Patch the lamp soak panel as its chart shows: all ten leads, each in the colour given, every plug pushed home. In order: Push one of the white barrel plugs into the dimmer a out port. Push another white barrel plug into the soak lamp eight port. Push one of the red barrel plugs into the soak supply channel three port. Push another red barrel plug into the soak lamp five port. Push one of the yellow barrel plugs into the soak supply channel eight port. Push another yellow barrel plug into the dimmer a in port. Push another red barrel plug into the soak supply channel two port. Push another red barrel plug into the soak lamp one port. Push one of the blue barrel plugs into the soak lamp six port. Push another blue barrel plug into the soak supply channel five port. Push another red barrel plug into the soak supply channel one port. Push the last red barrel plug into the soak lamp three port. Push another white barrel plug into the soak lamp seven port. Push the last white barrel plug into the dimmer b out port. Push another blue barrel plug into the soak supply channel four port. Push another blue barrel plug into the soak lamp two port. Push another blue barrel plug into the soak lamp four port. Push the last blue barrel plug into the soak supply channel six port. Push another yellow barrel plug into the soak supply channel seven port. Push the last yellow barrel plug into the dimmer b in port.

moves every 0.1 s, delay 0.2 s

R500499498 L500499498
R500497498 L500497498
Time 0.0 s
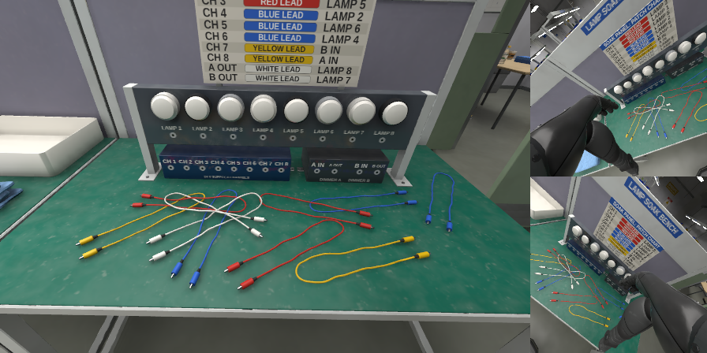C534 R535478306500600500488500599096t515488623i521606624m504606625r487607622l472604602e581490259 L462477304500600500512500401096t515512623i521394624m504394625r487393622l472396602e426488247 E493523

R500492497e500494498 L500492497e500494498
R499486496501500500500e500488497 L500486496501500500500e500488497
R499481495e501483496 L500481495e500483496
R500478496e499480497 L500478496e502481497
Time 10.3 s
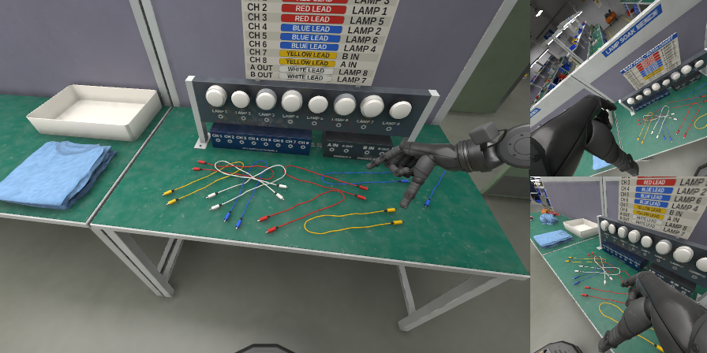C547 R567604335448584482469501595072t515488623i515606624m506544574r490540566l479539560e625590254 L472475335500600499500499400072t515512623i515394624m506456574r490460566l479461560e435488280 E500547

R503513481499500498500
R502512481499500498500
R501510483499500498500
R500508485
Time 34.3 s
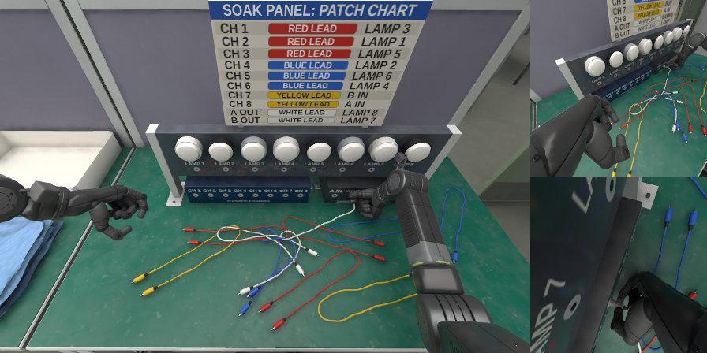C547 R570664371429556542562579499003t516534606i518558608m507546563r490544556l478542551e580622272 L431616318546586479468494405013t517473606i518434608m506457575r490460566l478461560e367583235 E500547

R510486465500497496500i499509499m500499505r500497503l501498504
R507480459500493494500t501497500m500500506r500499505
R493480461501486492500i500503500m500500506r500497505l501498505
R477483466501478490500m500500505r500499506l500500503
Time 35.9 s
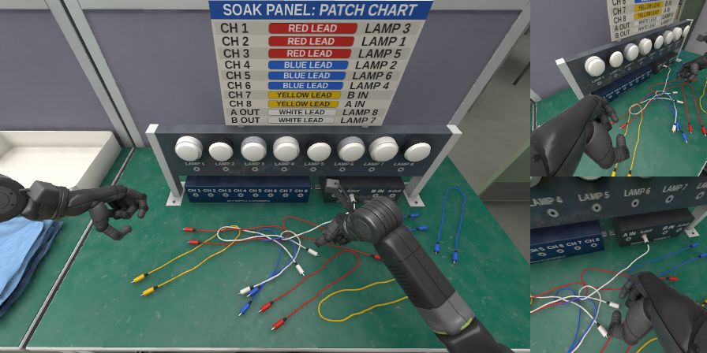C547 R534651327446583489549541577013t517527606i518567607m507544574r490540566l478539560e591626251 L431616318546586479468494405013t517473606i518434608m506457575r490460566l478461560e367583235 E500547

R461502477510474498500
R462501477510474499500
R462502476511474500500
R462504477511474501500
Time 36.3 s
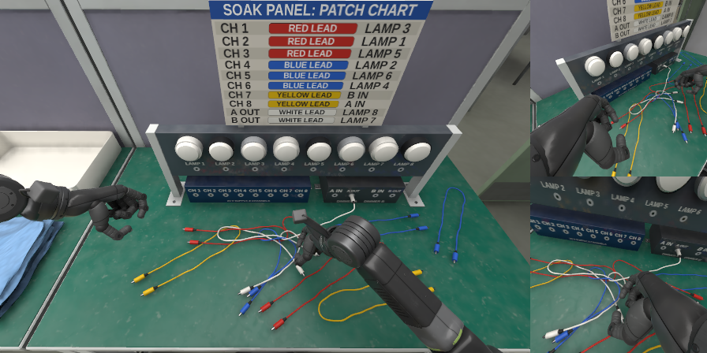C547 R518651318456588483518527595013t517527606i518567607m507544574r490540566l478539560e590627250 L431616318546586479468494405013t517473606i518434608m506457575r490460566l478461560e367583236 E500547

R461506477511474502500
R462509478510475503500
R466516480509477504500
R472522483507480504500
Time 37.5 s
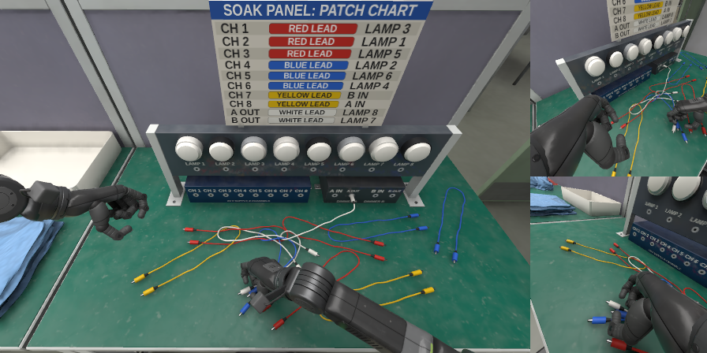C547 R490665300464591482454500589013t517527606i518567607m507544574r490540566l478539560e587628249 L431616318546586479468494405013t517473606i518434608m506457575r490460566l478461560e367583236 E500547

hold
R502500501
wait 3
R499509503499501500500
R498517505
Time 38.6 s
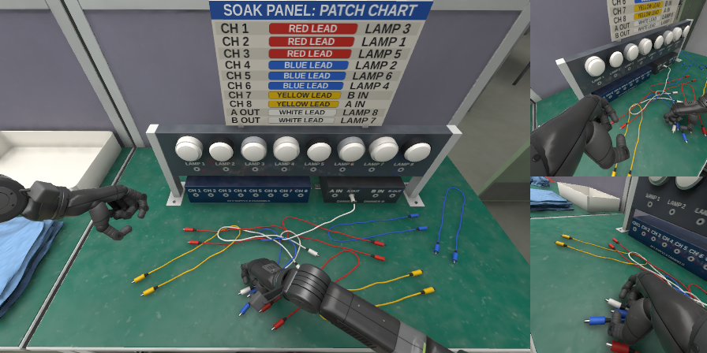C547 R489672302464591481455500589013t517527606i518567607m507544574r490540566l478539560e586629249 L431616318546586479468494405013t517473606i518434608m506457575r490460566l478461560e368583236 E500547

R501506500
hold
hold
hold
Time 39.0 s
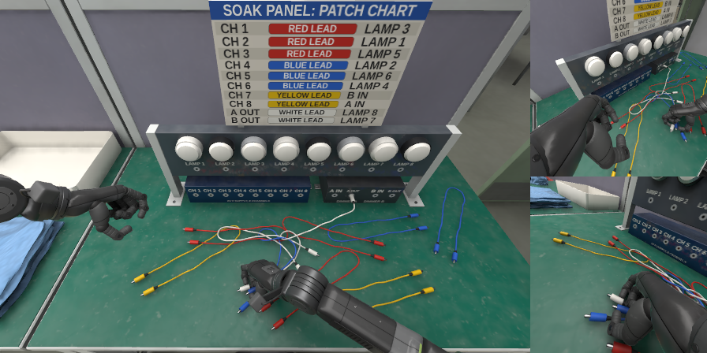C547 R489674303464591482455500590013t518528605i518567607m507544574r490540566l478539560e585629249 L431616318546586479468494405013t517473606i518434608m506457575r490460566l478461560e367583236 E500547

Rt499499502
Ri500499500
Rt499499503
hold
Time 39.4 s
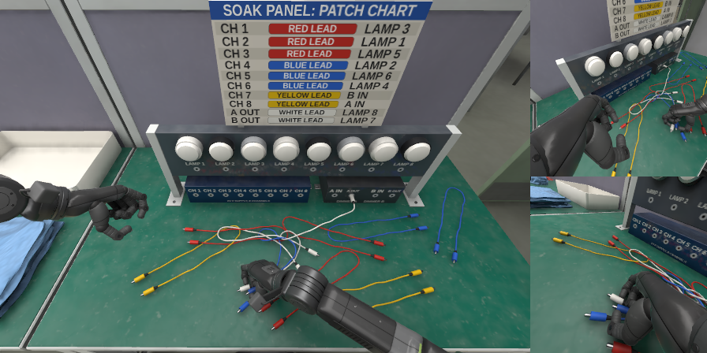C547 R489674303464591482455500590013t518528605i518567607m507544574r490540566l478539560e585629249 L431616318546586479468494405013t517473606i518434608m506457575r490460566l478461560e367583236 E500547

hold
hold
hold
hold
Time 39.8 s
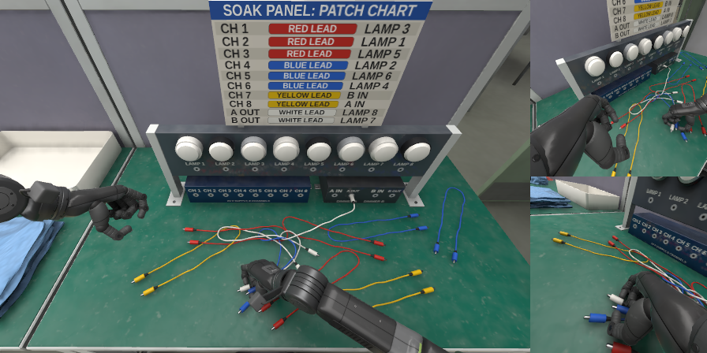C547 R489674303464591482455500590012t518527606i518566607m507544574r490540566l478539560e585629249 L431616318546586479468494405013t517473606i518434608m506457575r490460566l478461560e367583236 E500547

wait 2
Rt498499502
R501504500
R501502502
R501501503
R501503502
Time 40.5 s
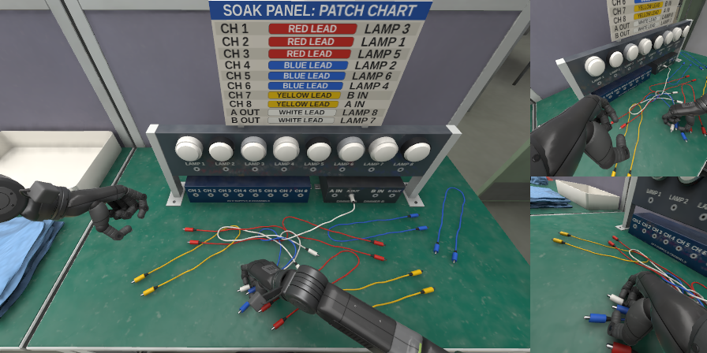C547 R489674303464591481455500590013t517527606i518566607m507544574r490540566l478539560e585629249 L431616318546586479468494405013t517473606i518434608m506457575r490460566l478461560e367583236 E500547

R501505501
hold
hold
hold
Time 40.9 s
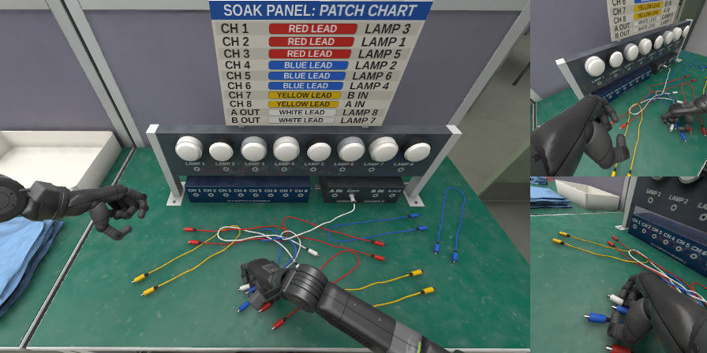C547 R488674303464591481455500590014t518526607i518566607m507544574r490540566l478539560e585629249 L431616318546586479468494405013t517473606i518434608m506457575r490460566l478461560e367583236 E500547

Rt498501500
hold
Rt499505500i500496501
Rt499501500
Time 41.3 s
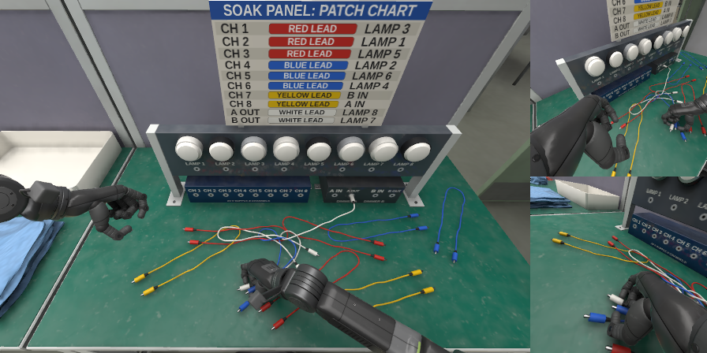C547 R488674303464591481455501590014t518526607i518566607m507544574r490540566l478539560e584629249 L431616318546586479468494405013t517473606i518434608m506457575r490460566l478461560e367583236 E500547

Rt500501500i500499500
Rt500508497i501494497m500500499r500500499l500500499
Rt501516494i503487493m500500497r500500497l501500497
Rt502522490i504481489
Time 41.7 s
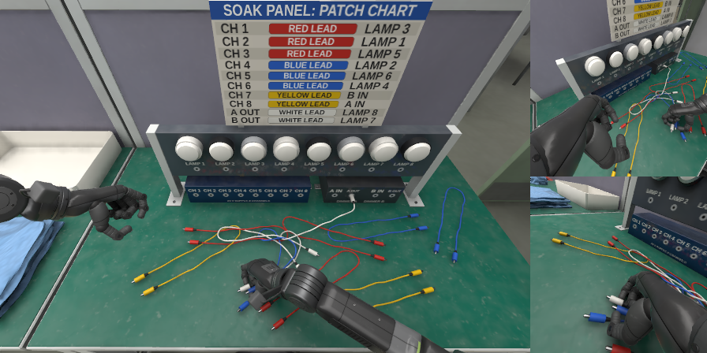C547 R488674303464591482455500590012t518527606i518564608m507544574r490540566l478539560e584629249 L431616318546586479468494405013t517473606i518434608m506457575r490460566l478461560e367583236 E500547

Rm500500497r500500497l501501497
Rt502521490m500500497r500500497l501501497
R501503501m500500497r500500497
Rt501521490m500500497r500500497l500500498
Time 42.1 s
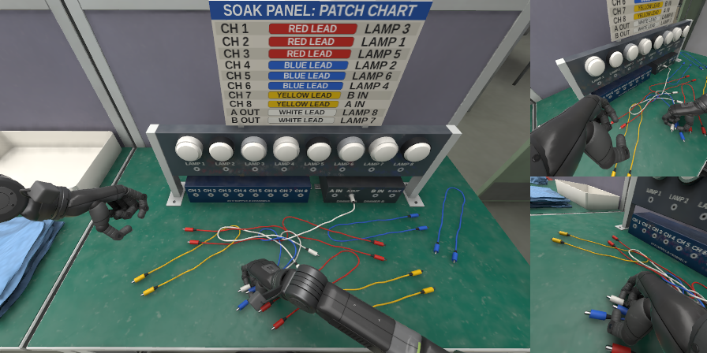C547 R488674303464591482455500590008t519530606i518562607m507544570r490540562l479540556e584629249 L431616318546586479468494405013t517473606i518434608m506457575r490460566l478461560e367583236 E500547

Ri504482490m500500497r500500497l500500498
Rt501521490m500500497l500500498
Rm500500497r500501498l500501498
hold
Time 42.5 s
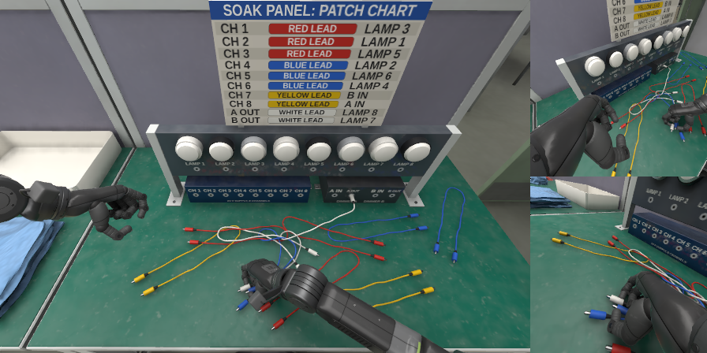C547 R488674303464591482455500590008t519530606i518562607m507544566r490540559l479540553e584629249 L431616318546586479468494405013t517473606i518434608m506457575r490460566l478461560e367583236 E500547

Rm500501498l500501499
Rr499501499l500501499
hold
Rr500501499
Rr500502499
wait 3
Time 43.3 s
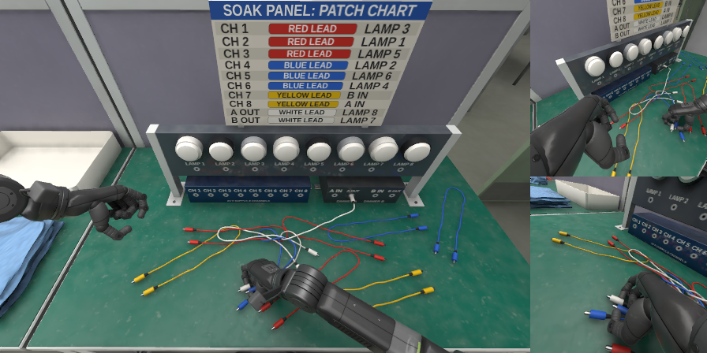C547 R488674303464591482455500590008t519530606i518562607m507545563r490543556l478542551e584629249 L431616318546586479468494405013t517473606i518434608m506457575r490460566l478461560e367583236 E500547

hold
hold
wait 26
R501501501
R502496501
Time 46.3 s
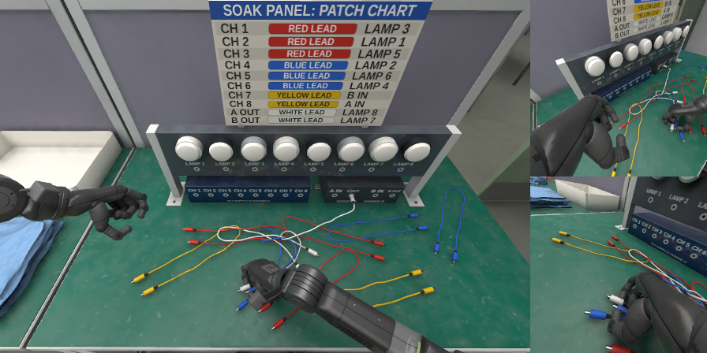C547 R488674303464591482455500590008t519530606i518562607m507545563r490543556l478542551e584629249 L431616318546586479468494405013t517473606i518434608m506457575r490460566l478461560e367583236 E500547

R504490502500502500500
R508483504499504500500i504481489
R515478506497507499500t502522488
R525475511494512498500
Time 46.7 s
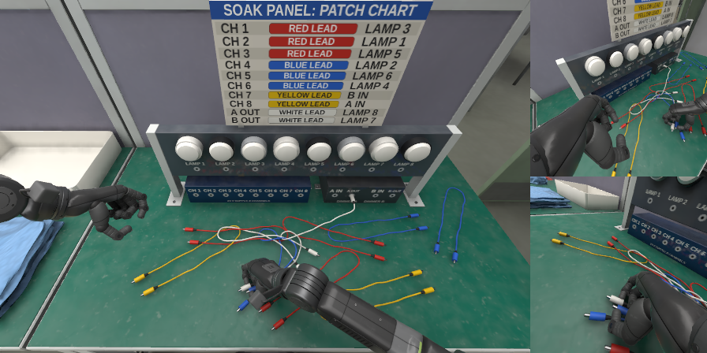C547 R489673303464591482456501590008t518530607i518562607m507545563r490543556l478542551e585629249 L431616318546586479468494405013t517473606i518434608m506457575r490460566l478461560e368583235 E500547

R535474515492517498500
R542477519490521498500
R547481521489523498500e516492503
R549484522488524499500
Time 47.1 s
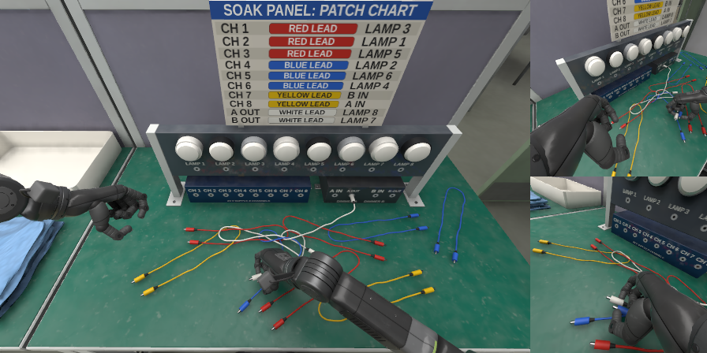C547 R498663308463591481472508596008t517530607i518562607m507545563r490543556l478542551e588628248 L431616318546586479468494405013t517473606i518434608m506457575r490460566l478461560e368583236 E500547

R550486522488524500500
R548488522488524501500
R549490522488524502500
R549491522488524503500
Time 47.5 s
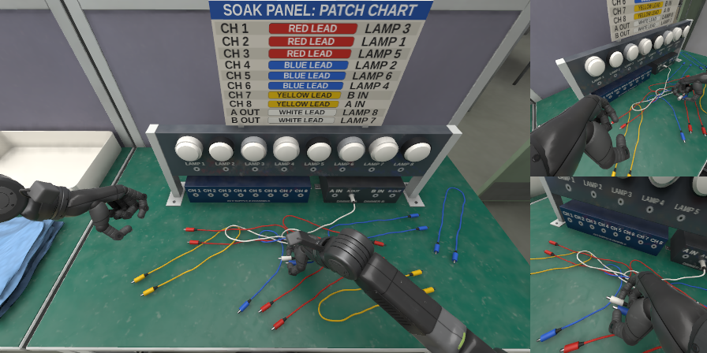C547 R517656316457588480504524597008t517530607i518562607m507545563r490543556l478542551e594625249 L431616318546586479468494405013t517473606i518434608m506457575r490460566l478461560e367583235 E500547

R550492521489525504500
R549493521490525505500
R549494521490524505500
R548493522490524506500
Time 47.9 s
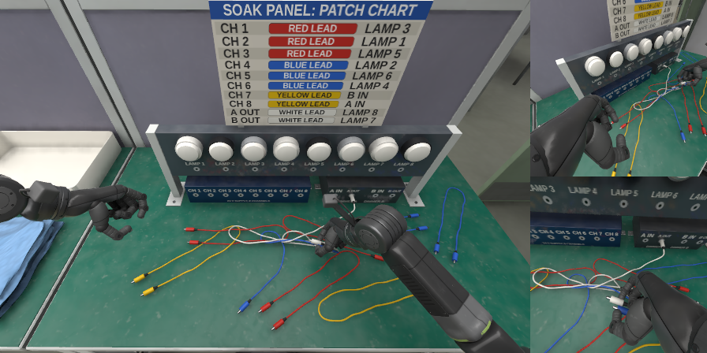C547 R537652325446583483535540585008t517530607i518562607m507545563r490543556l478542551e599622249 L431616318546586479468494405013t517473606i518434608m506457575r490460566l478461560e367583235 E500547

R548493522491524507500
R549493521492525508500
R548493521493524509500
R547493521493524509500
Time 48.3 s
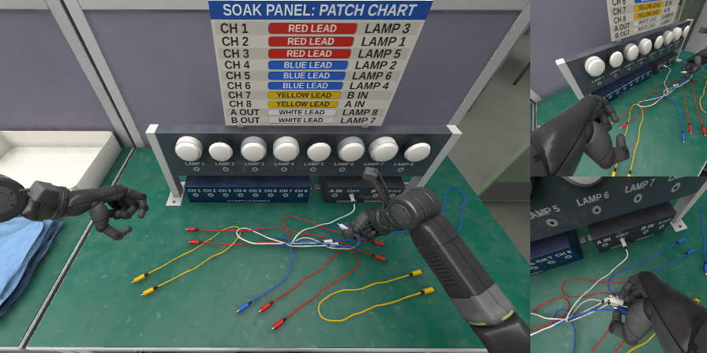C547 R556649334435575492556555562008t517530607i518562607m507545563r490543556l478542551e602620251 L431616318546586479468494405013t517473606i518434608m506457575r490460566l478461560e367583235 E500547

R548492521494525510500
R548491521495525510500
R547490522496524510500
R547490523497524510500e505491513
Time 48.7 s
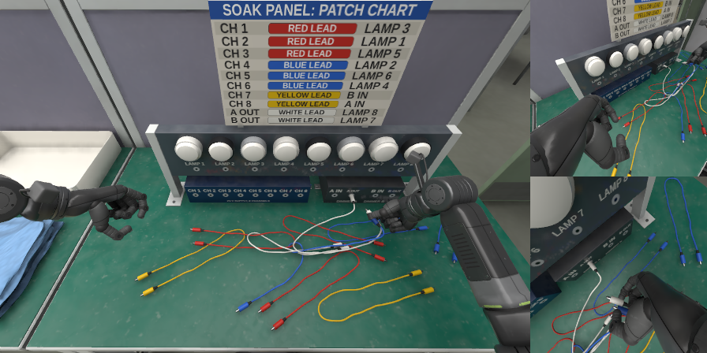C547 R575646343425566510565568534008t517530607i518562607m507545563r490543556l478542551e603618253 L431616318546586479468494405013t517473606i518434608m506457575r490460566l478461560e367583235 E500547

R544490525498523510500
R537490526499520509500
R527491526500515507500
R517493524500509504500
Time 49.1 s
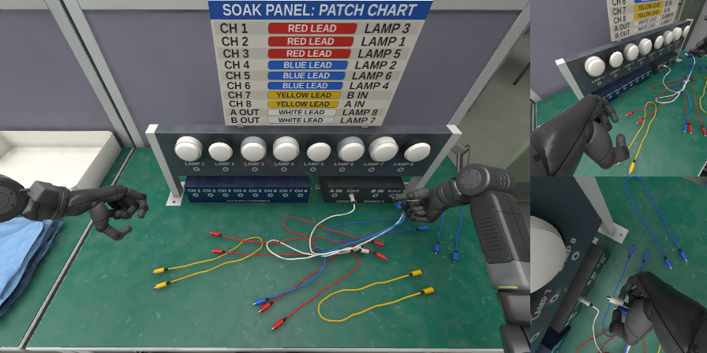C547 R591642352423557530562578512008t517530607i518562607m507545563r490543556l478542551e604614259 L431616318546586479468494405013t517473606i518434608m506457575r490460566l478461560e367583235 E500547

R509495518500504501500
R503497509500502500500t504522487
hold
hold
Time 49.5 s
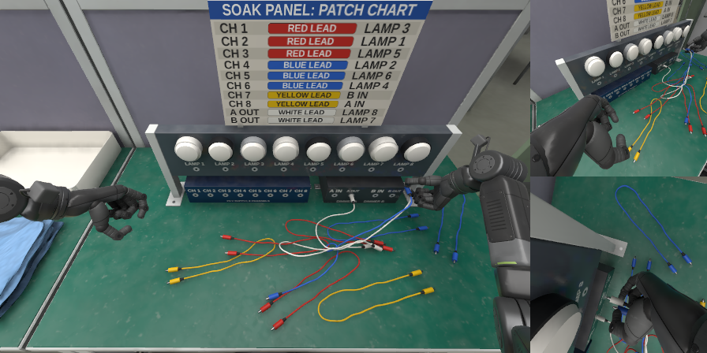C547 R602639363425550544555583500008t517530607i518562607m507545563r490543556l478542551e604611267 L431616318546586479468494405013t517473606i518434608m506457575r490460566l478461560e367583235 E500547

hold
R500499500
hold
hold
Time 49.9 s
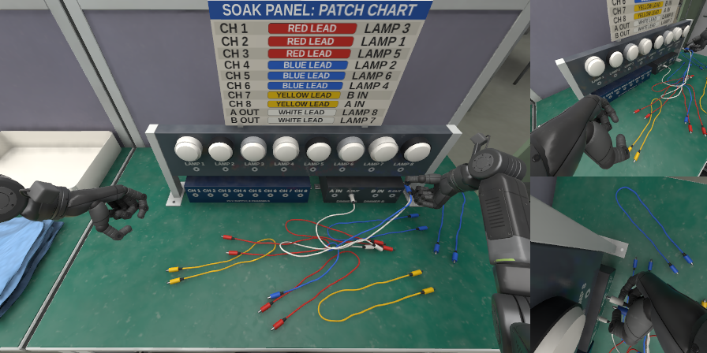C547 R602639364426550545556583500008t517530607i518562607m507545563r490543556l478542551e603611267 L431616318546586479468494405013t517473606i518434608m506457575r490460566l478461560e367583235 E500547

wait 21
Ri504481490
hold
hold
Ri504481489
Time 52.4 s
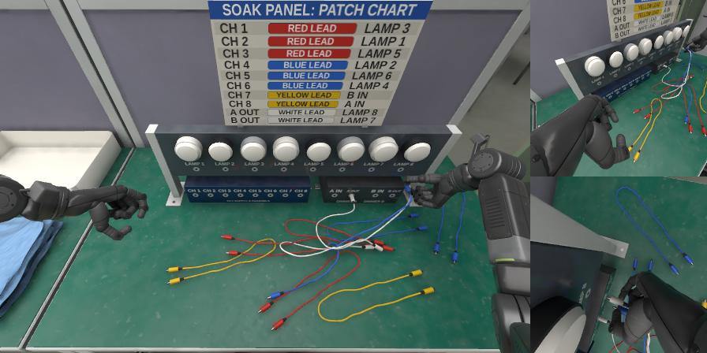C547 R602639364426550545556583500008t517530607i518562607m507545563r490543556l478542551e603611267 L431616318546586479468494405013t517473606i518434608m506457575r490460566l478461560e367583235 E500547

hold
hold
hold
hold
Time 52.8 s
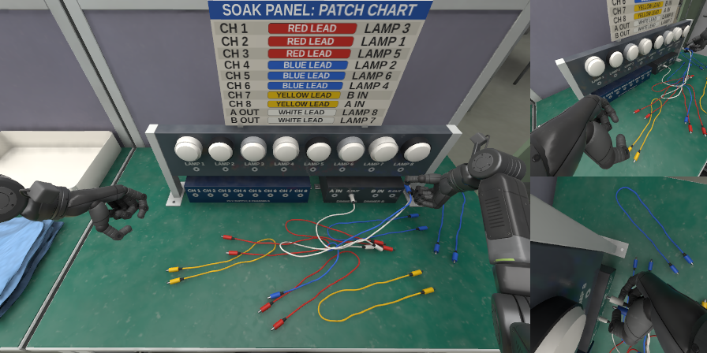C547 R602639364426550545556583500008t517530607i518562607m507545563r490543556l478542551e603611267 L431616318546586479468494405013t517473606i518434608m506457575r490460566l478461560e367583235 E500547

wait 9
R501496507500499500500
R501494514499497500500
R501495518
R501498517
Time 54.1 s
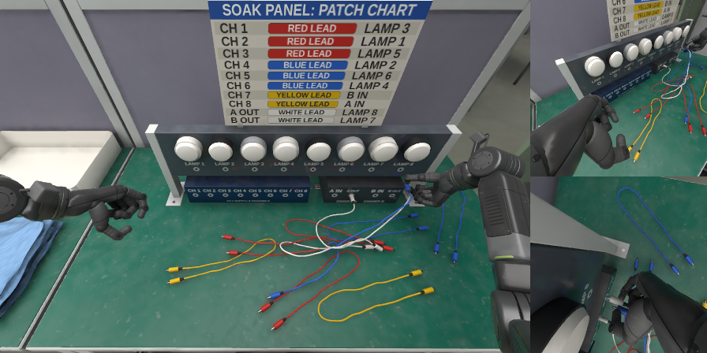C547 R602638366425550544556583500008t517530607i518562607m507545563r490543556l478542551e603610269 L431616318546586479468494405013t517473606i518434608m506457575r490460566l478461560e367583235 E500547

R500499513
R500498509
R501498505
R501498504501501500500
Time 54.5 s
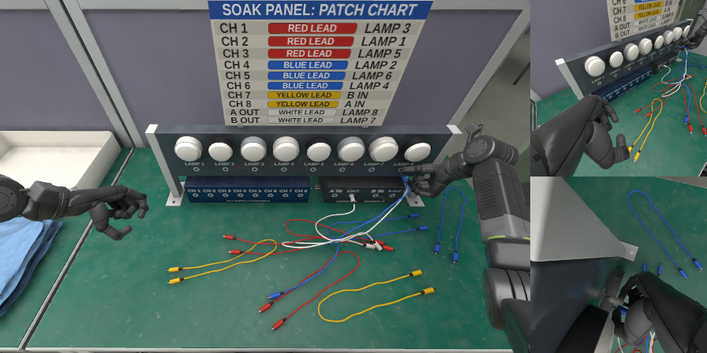C547 R602637372425550542556583500008t517530607i518562607m507545563r490543556l478542551e602606276 L431616318546586479468494405013t517473606i518434608m506457575r490460566l478461560e367583235 E500547

R501498505502502500500
R501498506
hold
hold
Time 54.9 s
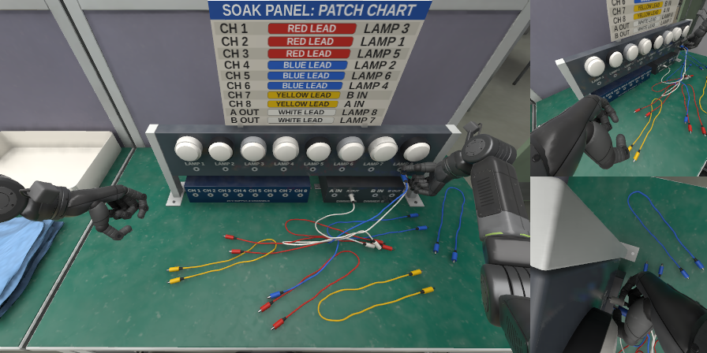C547 R602637374425550544556583500008t517530607i518563608m507545563r490543556l478542551e601605278 L431616318546586479468494405013t517473606i518434608m506457575r490460566l478461560e367583236 E500547

Rt502515492i503486493
Rt502516492i503485492
Rt502517490i503484490
Rt502517489i504482489
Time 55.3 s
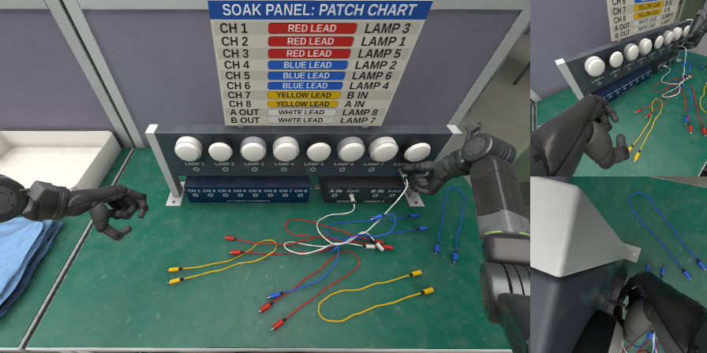C547 R603637374425550544555583500000t518536605i519558606m507545563r490543556l478542551e601605278 L431616318546586479468494405013t517473606i518434608m506457575r490460566l478461560e367583235 E500547

Rt502517489i504481488
hold
hold
hold
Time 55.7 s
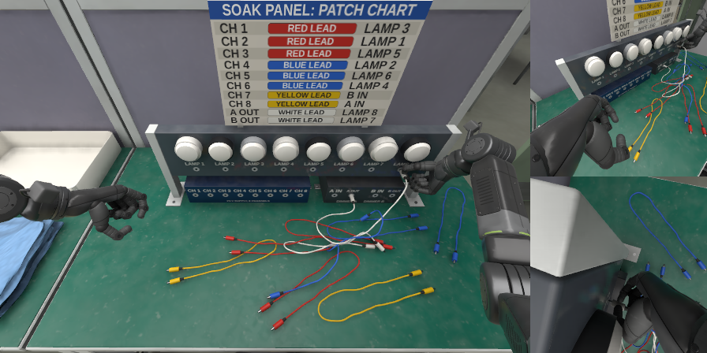C547 R603637375425550544556583500000t518537606i518558608m507545563r490543556l478542551e601605278 L431616318546586479468494405013t517473606i518434608m506457575r490460566l478461560e367583235 E500547

hold
hold
hold
hold
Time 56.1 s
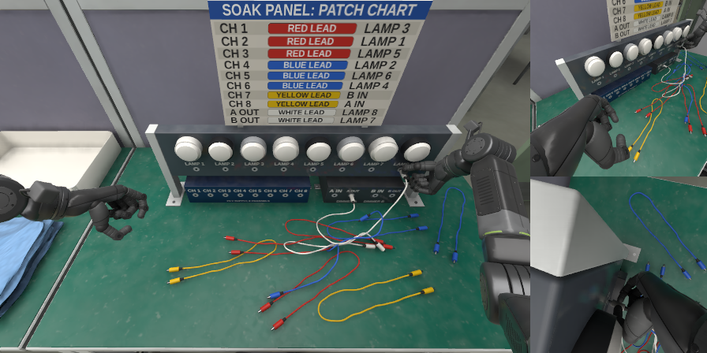C547 R603637375425550544556583500000t518537606i518558608m507545563r490543556l478542551e601605278 L431616318546586479468494405013t517473606i518434608m506457575r490460566l478461560e367583235 E500547

hold
hold
hold
hold
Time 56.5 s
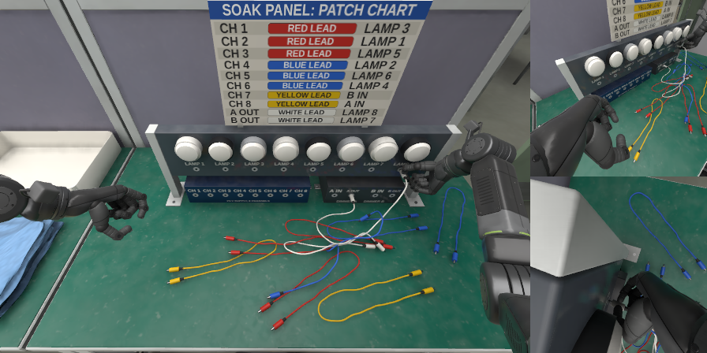C547 R603637375425550544556583500000t518537606i518558608m507545563r490543556l478542551e601605278 L431616318546586479468494405013t517473606i518434608m506457575r490460566l478461560e367583235 E500547

hold
hold
hold
hold
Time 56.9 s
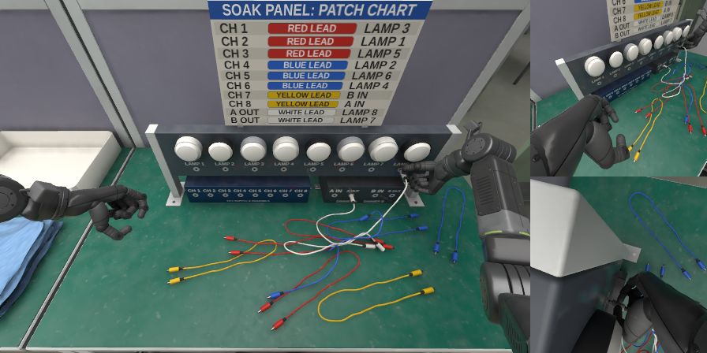C547 R603637375425550544556583500000t518537606i518558608m507545563r490543556l478542551e601605278 L431616318546586479468494405013t517473606i518434608m506457575r490460566l478461560e367583235 E500547

hold
hold
Ri504481486
hold
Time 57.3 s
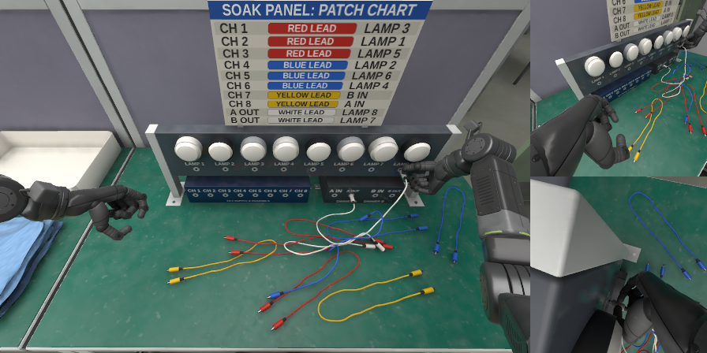C547 R603637375425550544556583500000t518537606i518558608m507545563r490543556l478542551e601605278 L431616318546586479468494405013t517473606i518434608m506457575r490460566l478461560e367583235 E500547

hold
hold
hold
hold
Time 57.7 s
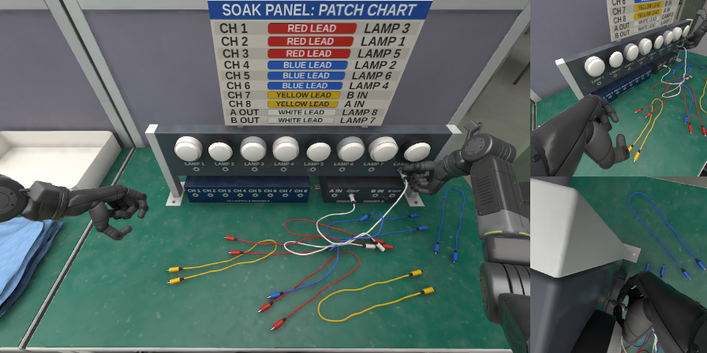C547 R603637374425550544556583500000t518537606i519558608m507545563r490543556l478542551e601605278 L431616318546586479468494405013t517473606i518434608m506457575r490460566l478461560e367583235 E500547

hold
hold
hold
hold
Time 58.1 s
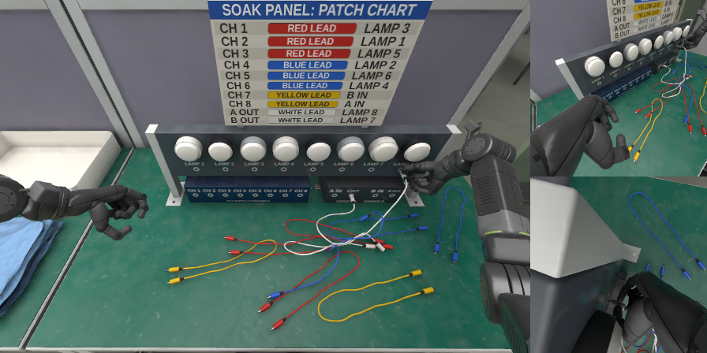C547 R603637374425550544556583500000t518537606i519558608m507545563r490543556l478542551e601605278 L431616318546586479468494405013t517473606i518434608m506457575r490460566l478461560e367583235 E500547

hold
hold
hold
hold
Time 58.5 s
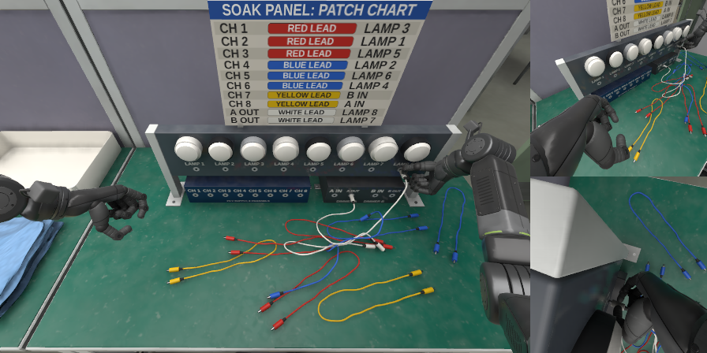C547 R603637374425550544556583500000t518537606i519558608m507545563r490543556l478542551e601605278 L431616318546586479468494405013t517473606i518434608m506457575r490460566l478461560e367583235 E500547

hold
R499498503501500500500
R499499506502500500500
R499498507
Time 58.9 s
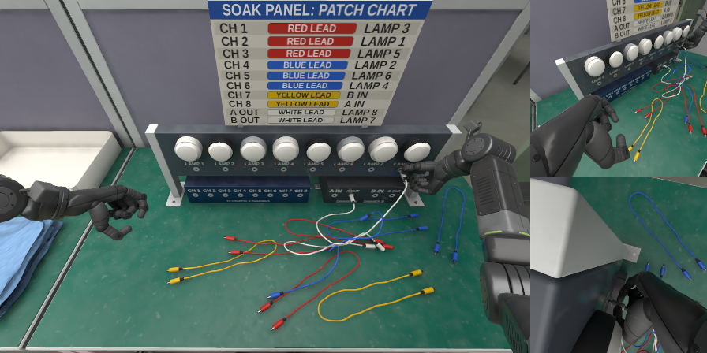C547 R603637374425550544556583500000t518536606i519558608m507545563r490543556l478542551e601605278 L431616318546586479468494405013t517473606i518434608m506457575r490460566l478461560e367583235 E500547

R500497508
R500497508
R500497509
R499497509
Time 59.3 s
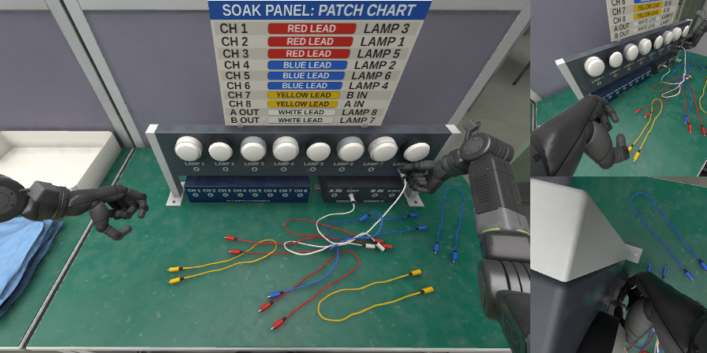C547 R603637376425549545555583501000t516536606i519558608m507545563r490543556l478542551e600604280 L431616318546586479468494405013t517473606i518434608m506457575r490460566l478461560e367583236 E500547

R499497510
hold
hold
hold
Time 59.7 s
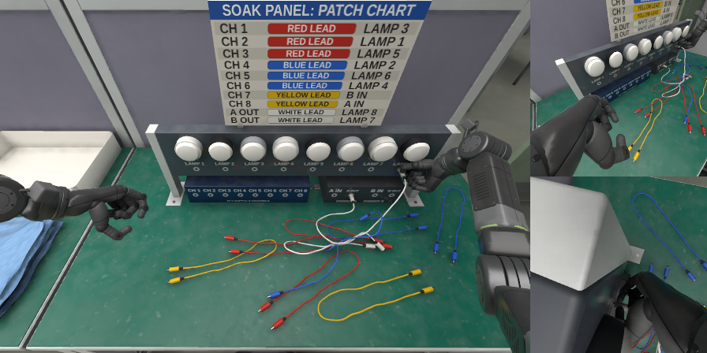C547 R603637378425549545555583501000t514537606i519558608m507545563r490543556l478542551e600603281 L431616318546586479468494405013t517473606i518434608m506457575r490460566l478461560e367583236 E500547

hold
Rt507517490i504481485
hold
hold
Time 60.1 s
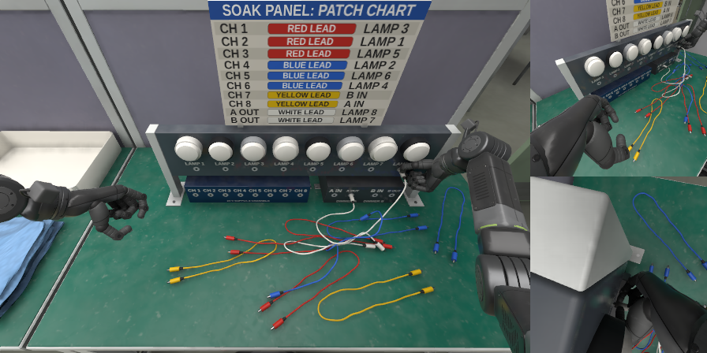C547 R603637378425549545555583501000t514537606i519558608m507545563r490543556l478542551e600603282 L431616318546586479468494405013t517473606i518434608m506457575r490460566l478461560e367583236 E500547

hold
hold
hold
R500498503t506513493i503485489
